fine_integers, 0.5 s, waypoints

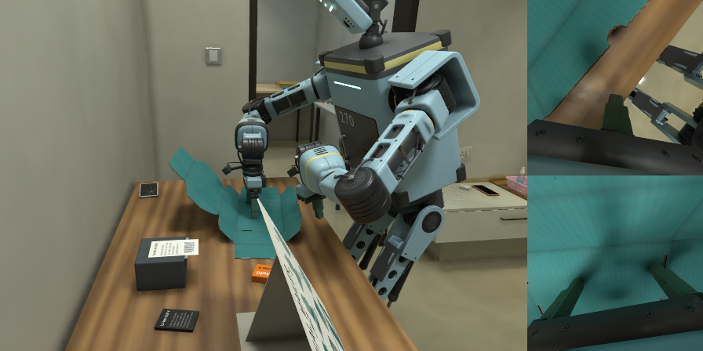R 413 -84 795, 0 0 -100, -11 -99 0, 108. L 233 63 820, -24 -9 -97, -93 -27 26, 0. Base. Camera 718 1097 1333, -26 -91 -33, -96 27 2
41313,-8413,79537,-31354,1805,-28,10792,23257,6256,81997,23336,-17528,-2097,0,0,0,0

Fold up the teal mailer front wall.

41331,-8416,78600,-31341,1873,-67,10793,22639,3807,81427,20354,-22753,-1718,0,2,-3,0
